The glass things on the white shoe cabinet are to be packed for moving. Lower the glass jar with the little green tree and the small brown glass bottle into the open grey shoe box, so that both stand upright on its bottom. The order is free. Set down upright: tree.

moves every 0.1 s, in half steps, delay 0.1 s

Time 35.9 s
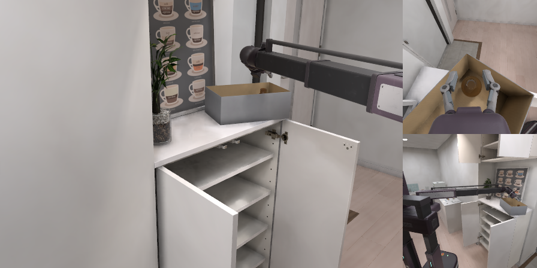C520 R570581656545553572585500447046e557556598

hold
hold
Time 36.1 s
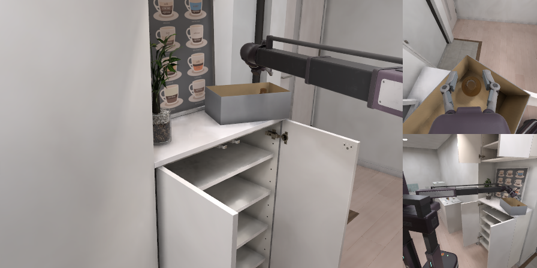C520 R570580656545554571585500447046e557554598

hold
hold
R475494473504486499500
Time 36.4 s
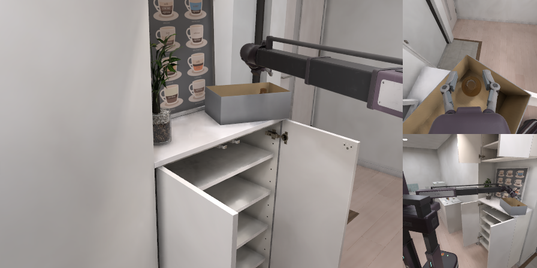C520 R570580656545554571585500447046e558554598

R448488445506470497500
R436484428509464495500
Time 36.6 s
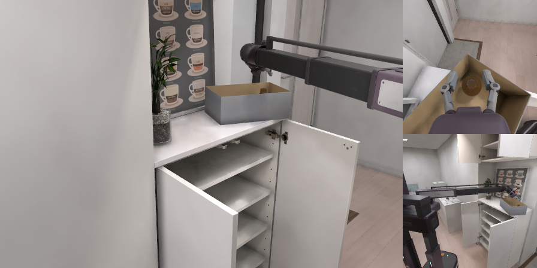C520 R568580654542553574587500450046e557554595

R436484428508464497503
R438486432508464499500
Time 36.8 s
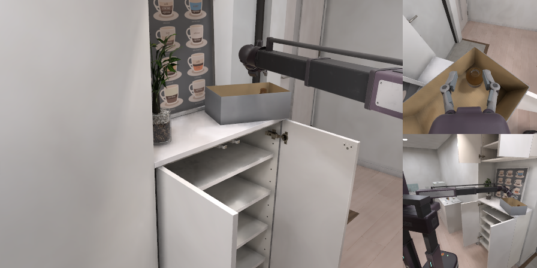C520 R561578646533550580593500462046e555554584

R436486434508464499500
R436486430508464499500
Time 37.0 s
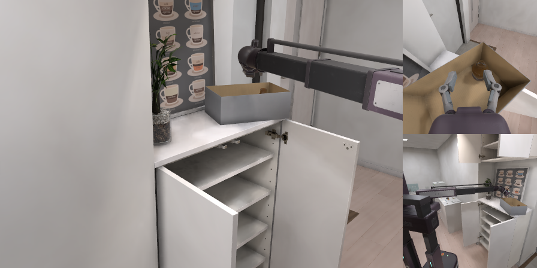C520 R554577639522547586597500475049e554554575

R435486425508462499500
R435486425508462499500
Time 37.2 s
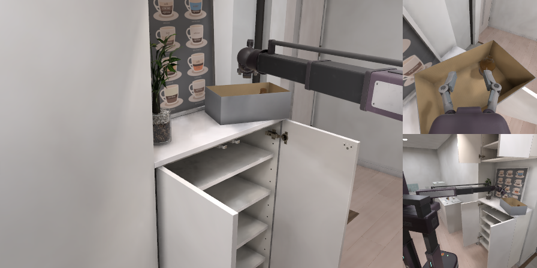C520 R547575631510544589599500489049e553554566

R433488425508464501500
R431488421508464503500
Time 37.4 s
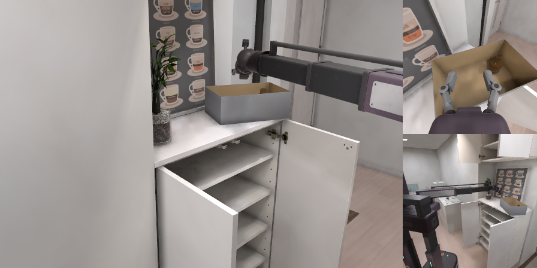C520 R539574623498541591600500503049e553554557

R433488419508464501503
R434488417506462501503
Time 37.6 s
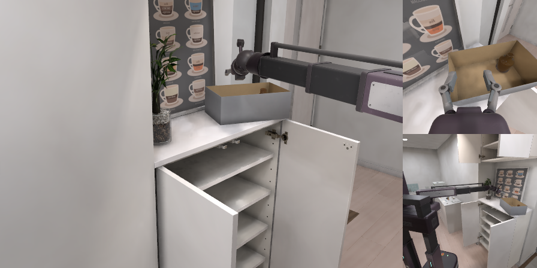C520 R532573615485538591599500516049e552554549

R436488417506462503500
R436488415506464503500
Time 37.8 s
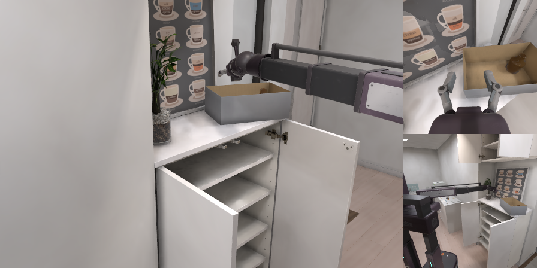C520 R524571605472536589595500530052e551554541

R438490414506464503500
R442490416504464502500
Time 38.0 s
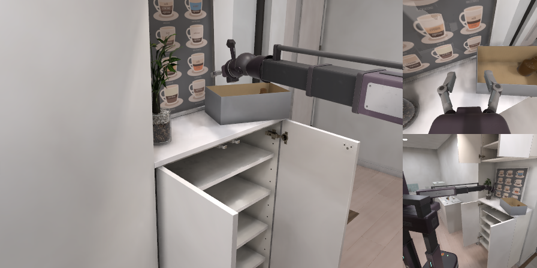C520 R517570596460533586591500542052e551554534

R445492421503466504500
R447492421503468504500
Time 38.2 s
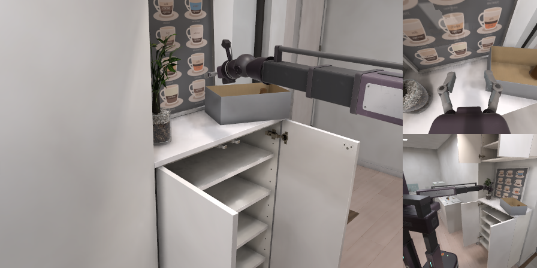C520 R511569587449531580584500554052e551554527

R450492419504468502500
R452492417502466502500
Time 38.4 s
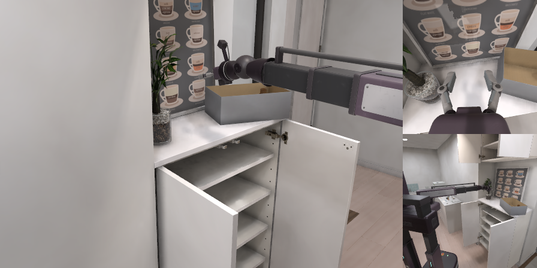C520 R505568578440529574578500563052e550554522

R452492415502466502500
R451492411501464504500
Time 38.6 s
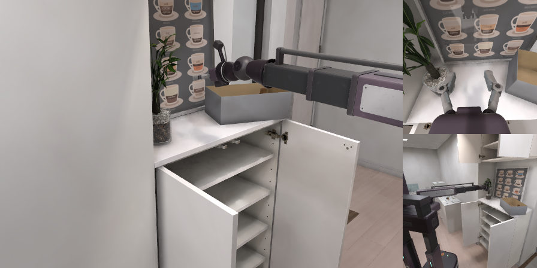C520 R500567569431528567569500572052e549554517

R451492405501462504500
R458492414501466504500
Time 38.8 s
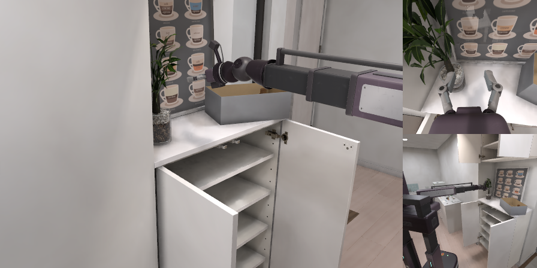C520 R495567560423526558560500580052e549554512

R476496451502480502500
hold
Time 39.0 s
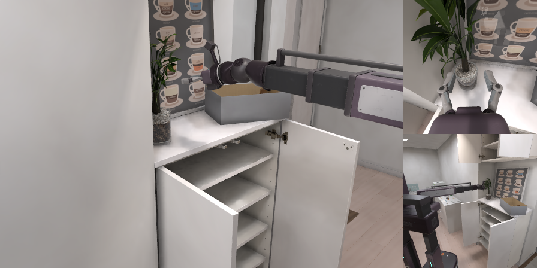C520 R490566550416525548549500587052e548554508

hold
hold
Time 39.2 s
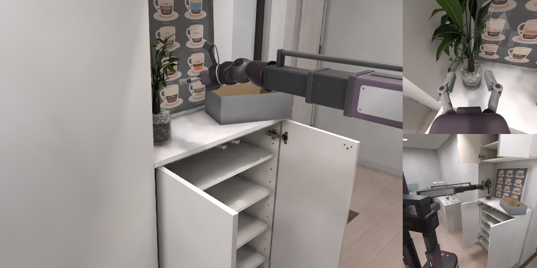C520 R489566548414524546547500588052e548554507

hold
hold
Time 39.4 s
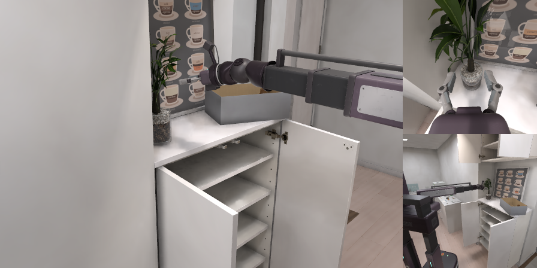C520 R489566548414524545547500588052e548554507

R500506500e500506500
R500518500e500520500
R500534500e500534500
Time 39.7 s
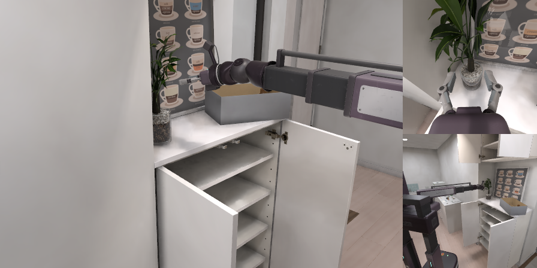C520 R489566549414524545547500588052e548554508

R500548500e500542500
R500558500e498544500
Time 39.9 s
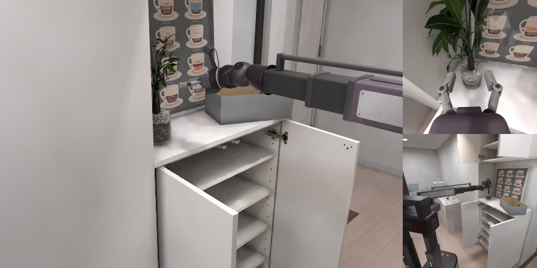C520 R489569548414524545547500588052e548558508

R500554500e498544500
R500552500e500544500
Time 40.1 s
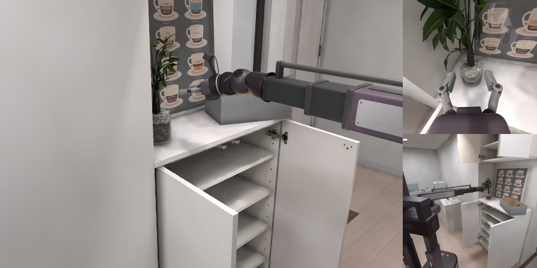C520 R489575549415526545547500588052e548563508

R500550500e500544500
R500548500e500544500
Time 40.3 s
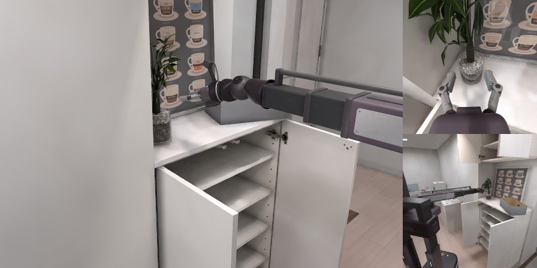C520 R489580548415526545547500588052e548568508

R500546500e500544500
R500536500e500544498
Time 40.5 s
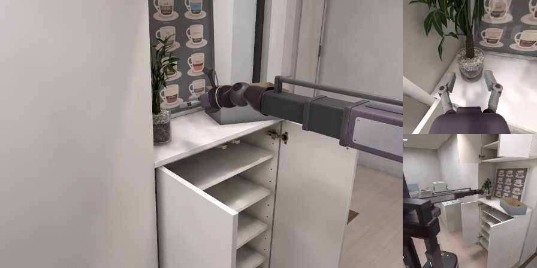C520 R489585549415526545547500588052e548573508

R500520500e500526498
hold
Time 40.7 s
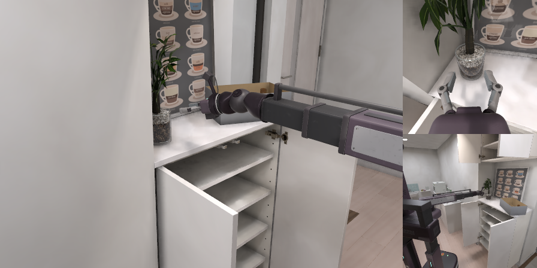C520 R489590549414525545547500588052e548577508

hold
R459498521
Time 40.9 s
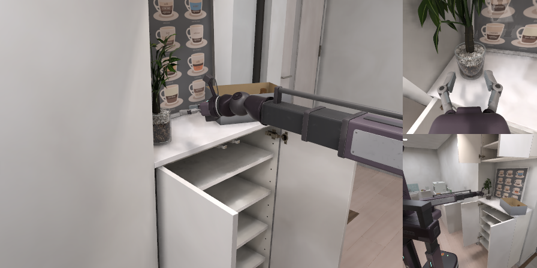C520 R489590549414524545547500588052e548579507

R418500542
R399502552500500500500
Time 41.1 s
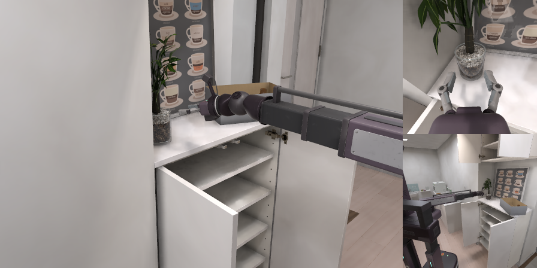C520 R487590550414524545547500588052e545578509

R405500549
R427498537
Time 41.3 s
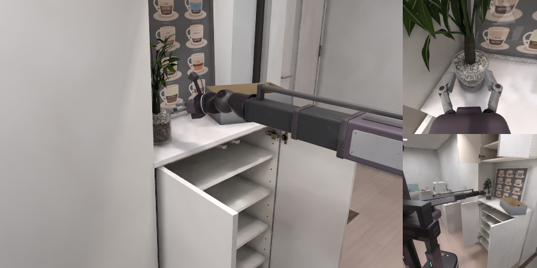C520 R475590556414524545547500588052e534578515

R446498526
R470500512
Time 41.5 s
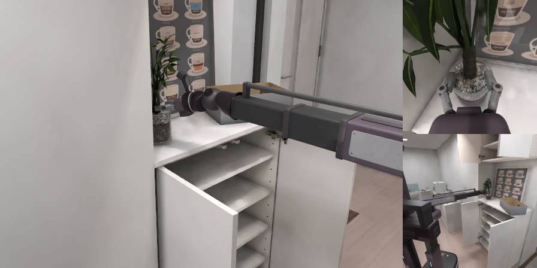C520 R467590560414524545547500588052e526578520

hold
hold
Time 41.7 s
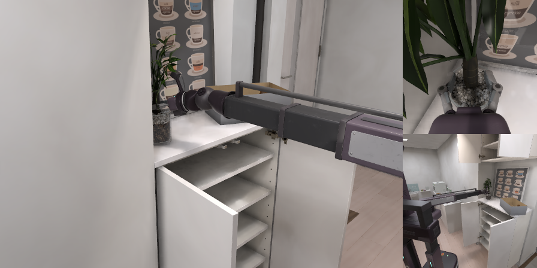C520 R463590562414524545547500588052e522578522

R502498500500500502460
R500500502500500500460
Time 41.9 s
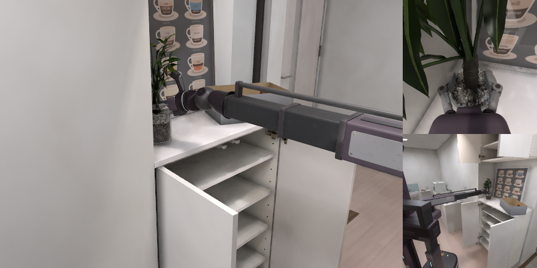C520 R463590562414524545547500588052e522578522

R500500500500500500460
R500500500500500500460
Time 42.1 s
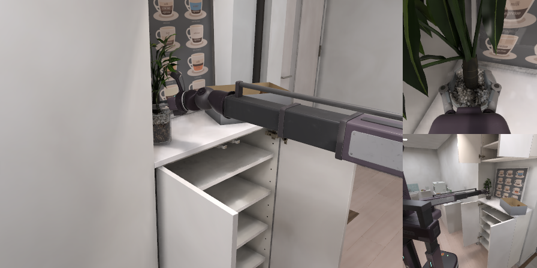C520 R463590562414524545547500588045e522578522

R500500500500500500466
hold
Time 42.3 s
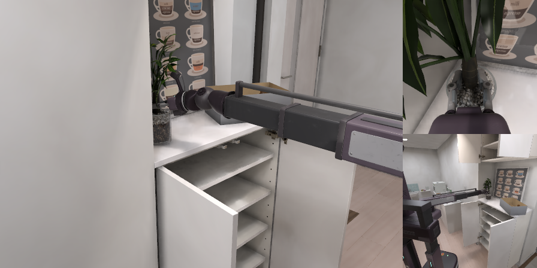C520 R463590562414524545547500588025e522578522

hold
hold
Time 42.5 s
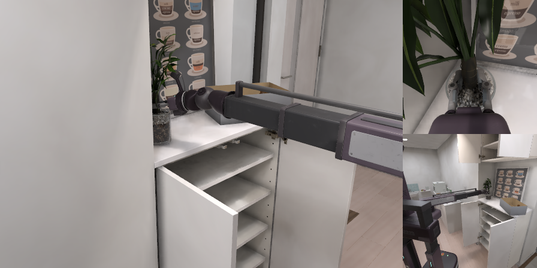C520 R463590562414524545547500588025e522578522

R500498500
R500488500e500488500
R500472500e500472500
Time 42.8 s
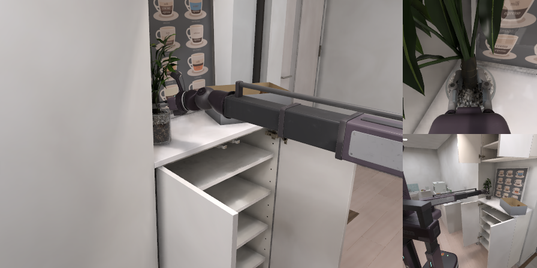C520 R463590562414524545547500589025e522578522

R500456498e500460500
R502442496e502456498
